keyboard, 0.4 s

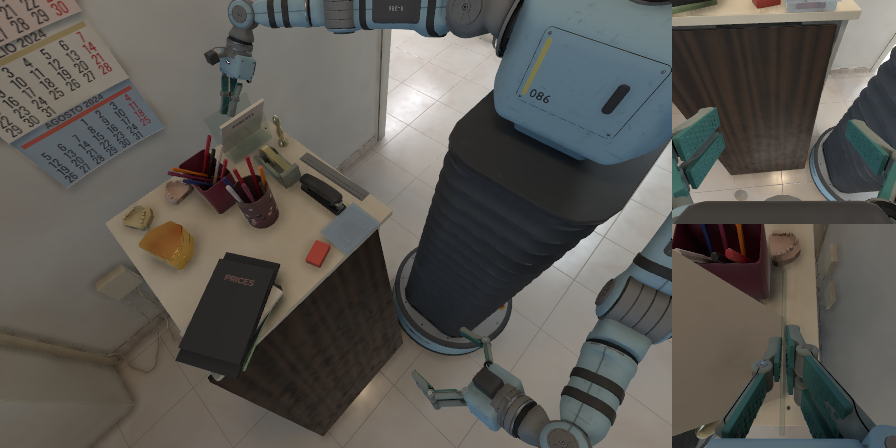R -341 575 722, -39 82 -41, -71 1 71, 4. L 146 691 103, -53 56 64, 77 -1 64, 120. Camera 1661, -7 86 51, 100 8 0

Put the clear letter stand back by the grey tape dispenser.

R> d1 f19 w1 x3
